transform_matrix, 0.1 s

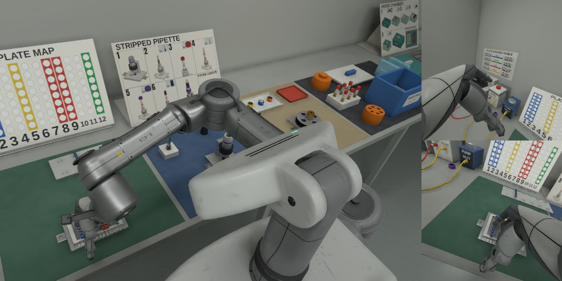R 437 197 42, -13 28 -95, 99 -3 -14, 65, tips 10 -4 134, 16 107 135, 7 47 80, -11 43 71. L 475 394 390, 77 -13 -62, -40 -86 -31, 104, tips 9 10 133, 25 -112 135, 6 -113 135, -11 -113 131. Base. Camera -60 221 765, 61 -45 -65, -51 -85 11
right matrix: 0.064 0.990 -0.128 0.437 0.958 -0.025 0.285 0.197 0.278 -0.141 -0.950 0.042; gripper: 0.065; thumb: 0.010 -0.004 0.134; index: 0.016 0.107 0.135; middle: 0.007 0.047 0.080; ring: -0.011 0.043 0.071
left matrix: 0.492 -0.401 0.773 0.475 -0.491 -0.861 -0.135 0.394 0.719 -0.313 -0.621 0.390; gripper: 0.104; thumb: 0.009 0.010 0.133; index: 0.025 -0.112 0.135; middle: 0.006 -0.113 0.135; ring: -0.011 -0.113 0.131
base: 0.000 0.000 0.000

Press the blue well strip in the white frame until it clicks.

right matrix: 0.064 0.989 -0.133 0.437 0.958 -0.024 0.284 0.197 0.278 -0.145 -0.949 0.033; thumb: 0.010 -0.005 0.134; index: 0.017 0.106 0.135
left matrix: 0.492 -0.401 0.773 0.475 -0.491 -0.861 -0.135 0.394 0.719 -0.313 -0.620 0.390
